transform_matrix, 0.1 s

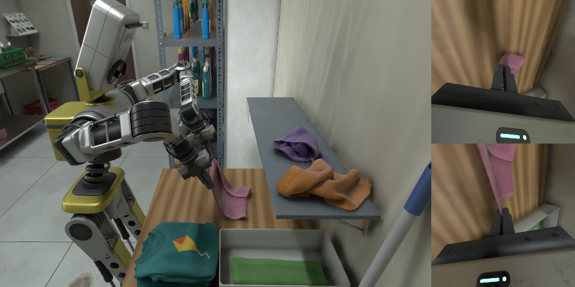R 416 -92 976, 52 1 -85, 85 0 52, 3. L 414 122 978, 42 -10 -90, 86 -26 43, 4. Base. Camera 462 -931 1559, -3 89 -45, 100 3 -1
right matrix: -0.004 0.853 0.521 0.416 1.000 0.000 0.007 -0.092 0.006 0.521 -0.853 0.976; gripper: 0.003
left matrix: 0.280 0.863 0.421 0.414 0.960 -0.263 -0.099 0.122 0.025 0.431 -0.902 0.978; gripper: 0.004
base: 0.000 0.000 0.000

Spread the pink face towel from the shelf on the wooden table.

right matrix: -0.003 0.856 0.518 0.398 1.000 0.003 0.000 -0.093 -0.001 0.518 -0.856 0.961; gripper: 0.000
left matrix: 0.277 0.874 0.399 0.397 0.961 -0.262 -0.093 0.124 0.023 0.409 -0.912 0.962; gripper: 0.002
